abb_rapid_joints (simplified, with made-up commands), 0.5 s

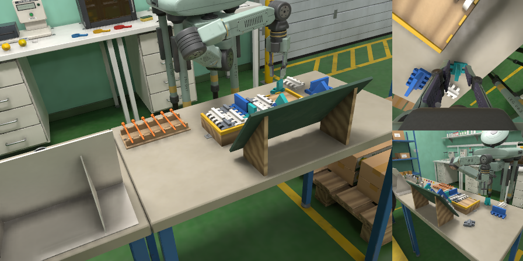R joints 49 115 -58 129 -52 96 -39, 490 134 950, 1 -1 -100, -78 -63 0, 32. Torso joints 551. Base. Camera 1553 -635 1462, -81 29 -51, 39 91 -10
MoveAbsJ [48.7,114.7,-58.4,129.2,-51.5,96.3,-39.4], v10, fine, tool0;
g_MoveTo 32.5;
Set_torso [550.8];
Set_base [0.0,0.0,0.0];

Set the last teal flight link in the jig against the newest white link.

MoveAbsJ [40.0,110.7,-59.4,132.1,-54.0,96.6,-18.2], v100, fine, tool0;
Set_base [0.1,-0.2,0.0];
